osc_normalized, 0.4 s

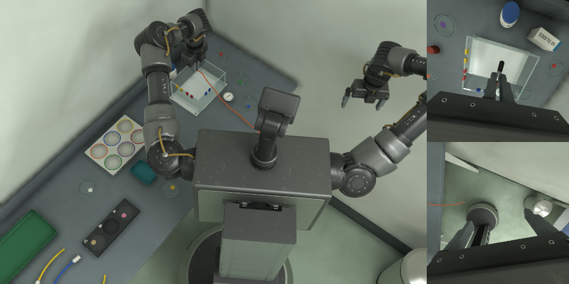R 433 -365 1091, 0 0 -100, 0 -100 0, 110. L 642 247 972, 0 0 -100, 85 -52 0, 8. Base. Camera -490 101 2394, 49 3 -87, 8 -100 1

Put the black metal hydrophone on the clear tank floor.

[0.000, 0.000, 0.000, 0.000, 0.000, 0.000, -1.00, 0.011, 0.002, -0.277, -0.003, 0.004, -0.039, 1.00, 0.000, 0.000, 0.000]
